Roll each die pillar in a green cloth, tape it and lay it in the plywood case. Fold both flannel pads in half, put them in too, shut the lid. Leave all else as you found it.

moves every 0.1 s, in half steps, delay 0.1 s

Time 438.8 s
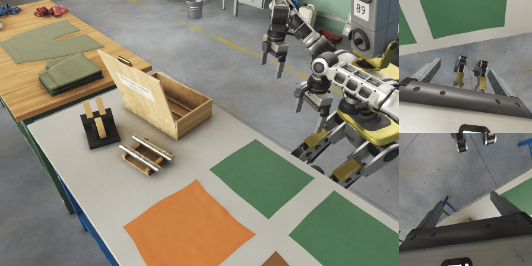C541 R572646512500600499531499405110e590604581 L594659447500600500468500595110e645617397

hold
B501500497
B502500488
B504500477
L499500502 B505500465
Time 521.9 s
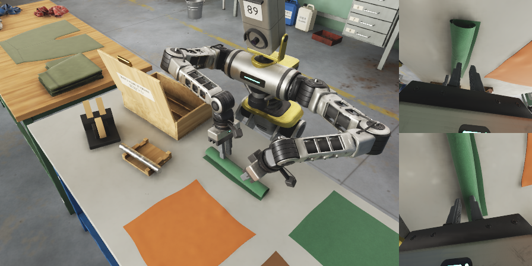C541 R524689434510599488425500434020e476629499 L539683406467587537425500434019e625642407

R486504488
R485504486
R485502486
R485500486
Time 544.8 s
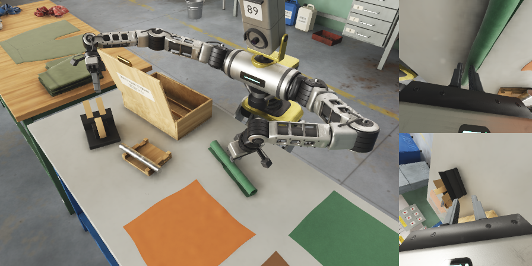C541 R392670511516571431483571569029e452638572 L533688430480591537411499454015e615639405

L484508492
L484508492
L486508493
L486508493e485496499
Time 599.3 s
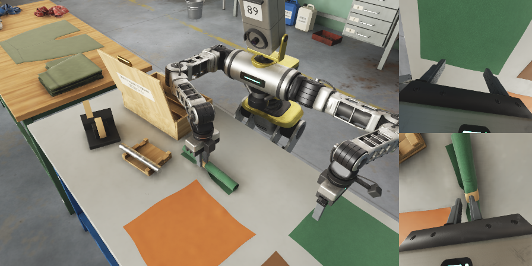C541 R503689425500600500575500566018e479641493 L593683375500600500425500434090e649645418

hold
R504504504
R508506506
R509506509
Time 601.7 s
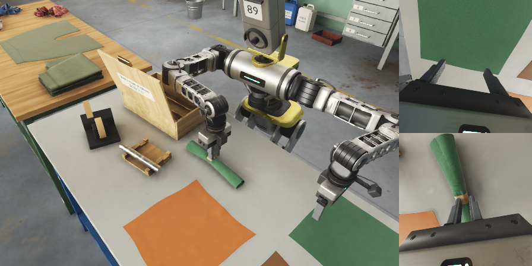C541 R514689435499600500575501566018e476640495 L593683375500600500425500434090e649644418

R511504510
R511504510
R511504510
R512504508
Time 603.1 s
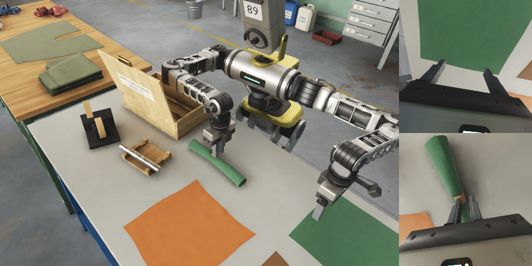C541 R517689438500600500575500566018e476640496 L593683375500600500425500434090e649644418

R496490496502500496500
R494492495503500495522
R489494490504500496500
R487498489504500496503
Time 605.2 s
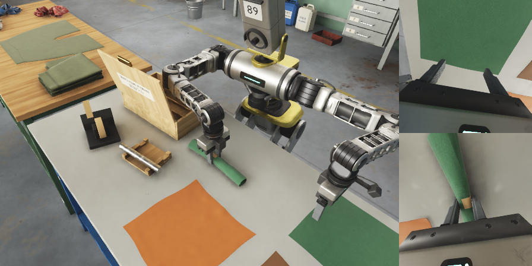C541 R514694435506600505575492566028e476643495 L593683375500600500425500434090e649645418

R502500501500500500490
hold
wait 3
R500498500
R500494500499500502500
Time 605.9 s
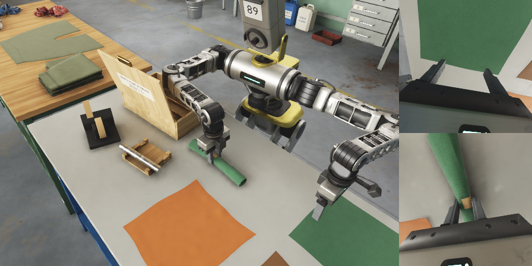C541 R514694435506600505575492566028e476643495 L593683375500600500425500434090e649645418

R500486500
R500476500498498504500
R500466500498498504500
R501454503496500503500
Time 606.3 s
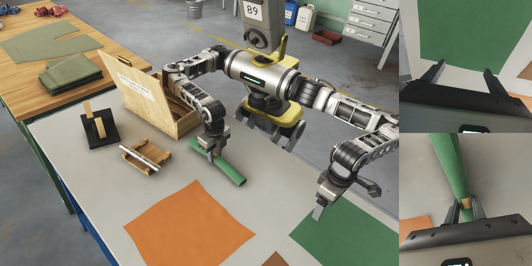C541 R514691435504600504575494566028e476642495 L593683375500600500425500434090e649645418

R500446504496500504500
R498438508495500506500
R499424515492498507500
R497410525491498509500e493446523
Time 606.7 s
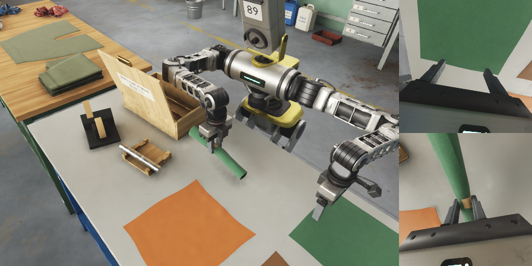C541 R514680436500600501575499567028e476637496 L593683375500600500425500434090e649645418

R493416532491498509500e491446527
R489432537492498507500e484458532
R478454545495498506500e474472539
R467470553495498506500e463482548
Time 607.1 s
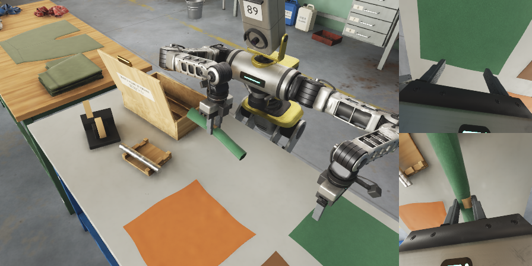C541 R512665443494600494573508568028e474627501 L593683375500600500425500434090e649645418

R456480565495496506500e455474569
R446482578496496504500e448476586
R438484585496496504500e447492594
R432488587496496504500e448508597
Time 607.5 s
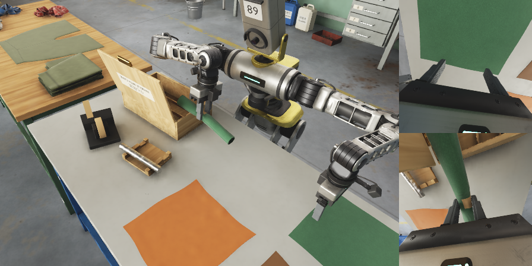C541 R502661459490599490571514569028e465622516 L593683375500600500425500434090e649644418

R433490581496496504500e455514596
R436492575496498504500e465514594
R438494572498498504500e472518593
R438494572499498502500e478524590
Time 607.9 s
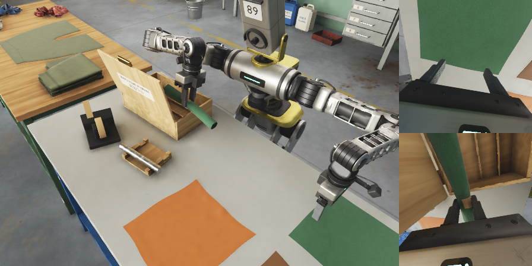C541 R488660476487598487569519570028e455625537 L593683375500600500425500434090e649645418

R435496573499498502500e483526597
R435500573499498502500
R436500571499498502500
R439500568
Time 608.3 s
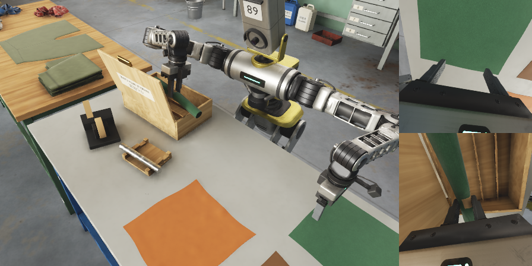C541 R474661492486598486567520571028e451631557 L593683375500600500425500434090e649645418

R445502562500498500500
R454502553
R465504539499498502500
R477506529499498502500
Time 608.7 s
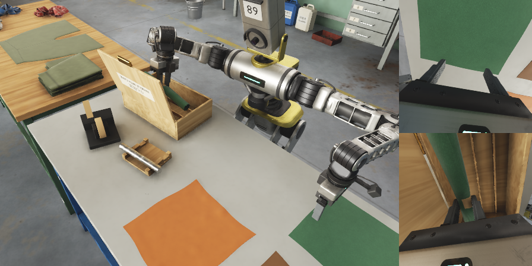C541 R462662504487598486567520572028e452638574 L593683375500600500425500434090e649645418

R485512517503498499500
R490520511504498496500
R492532507505500494500
R493542505504500496500
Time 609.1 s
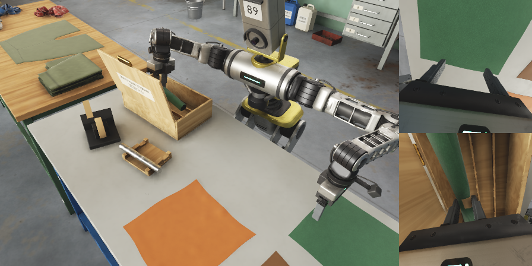C541 R459667508488599488566517573028e454641579 L593683375500600500425500434090e649645418

R494550504504500496500
R495554502505500494500
R496546500504500496500
R498532499504500497500
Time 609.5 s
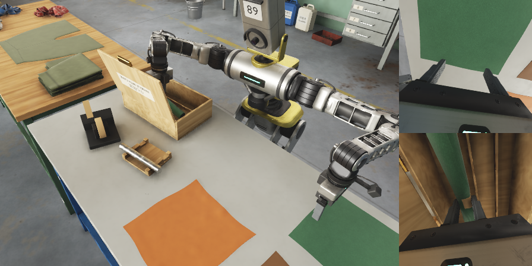C541 R458679509492599492566511574028e454645581 L593683375500600500425500434090e649645418

R500514500
hold
hold
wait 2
R501498498498500499500
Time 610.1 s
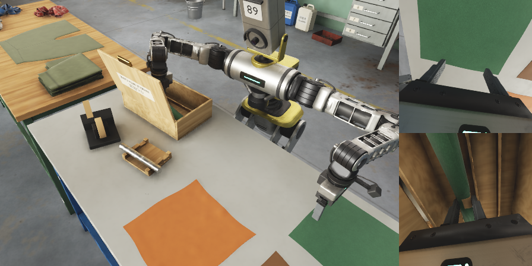C541 R457682509493599493566510574028e454646582 L593683375500600500425500434090e649645418

R501504498
R501512498
R501516498e502500505
R501518498e502498505
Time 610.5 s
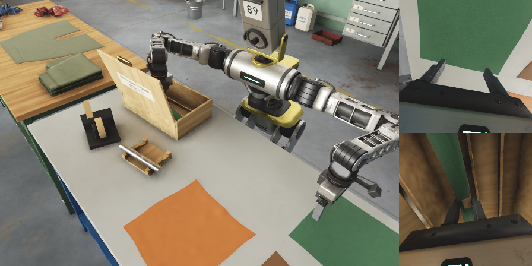C541 R457685508493599492566510574028e454647582 L593683375500600500425500434090e649645418

R500516500498502499500
R500512500
R501508498
R501502498
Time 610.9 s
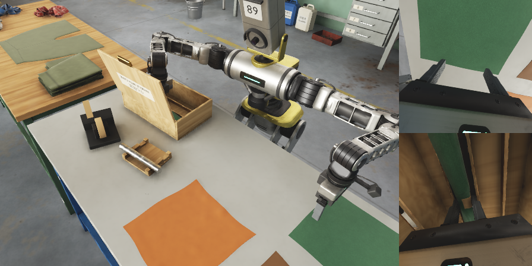C541 R457689508493599492567511573028e455647583 L593683375500600500425500434090e649644418

hold
R500496500
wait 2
R500498500
R500502500
R500504500
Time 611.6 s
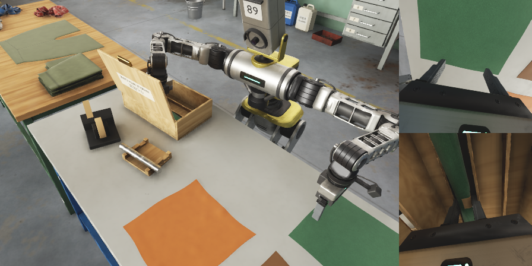C541 R457690508494599492567510573028e455647583 L593683375500600500425500434090e649644418

R500502500
R502504501
R502506501
R500496500
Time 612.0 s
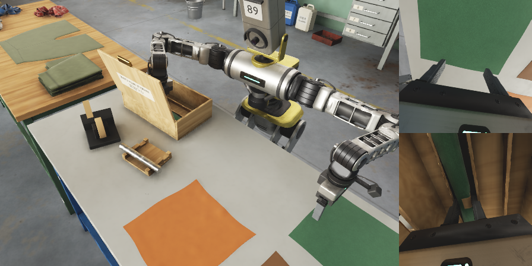C541 R457690508492599491567512573028e455647583 L593683375500600500425500434090e649644418

hold
hold
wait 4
R502498501
R502500501
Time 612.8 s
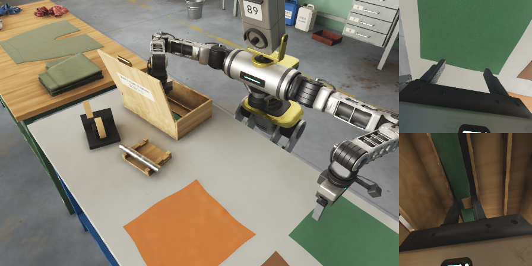C541 R457690508493599492567510573028e455647583 L593683375500600500425500434090e649644418

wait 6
R500496500500500500500
hold
hold
hold
hold
